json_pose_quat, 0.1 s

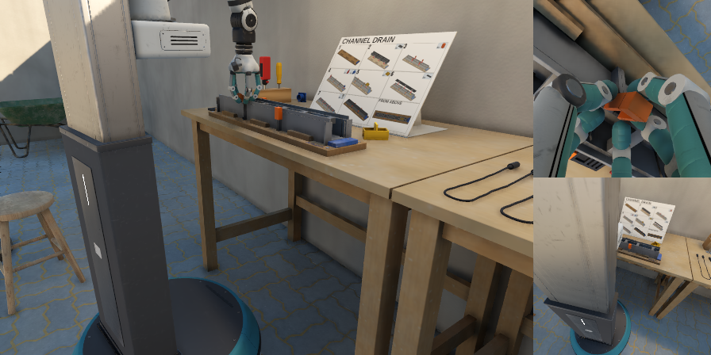R 414 76 944, 1 7 -100, 34 94 7, 22, tips 0 -20 148, 20 -6 147, 6 11 148, -15 19 147, -23 -8 147. Base. Camera -383 -900 1100, 64 69 -34, 73 -68 -1
{"arm": {"position": [0.414, 0.076, 0.944], "rotation": [0.000, -0.174, -0.984, -0.036], "gripper": 0.022, "thumb": [0.000, -0.020, 0.148], "index": [0.020, -0.006, 0.147], "middle": [0.006, 0.011, 0.148], "ring": [-0.015, 0.019, 0.147], "little": [-0.023, -0.008, 0.147]}, "base": [0.000, 0.000, 0.000]}

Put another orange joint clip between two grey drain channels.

{"arm": {"rotation": [0.001, -0.174, -0.984, -0.036], "gripper": 0.007, "thumb": [0.000, -0.018, 0.147], "index": [0.018, -0.006, 0.145], "middle": [0.004, 0.005, 0.146], "ring": [-0.014, 0.020, 0.147], "little": [-0.024, -0.008, 0.147]}}
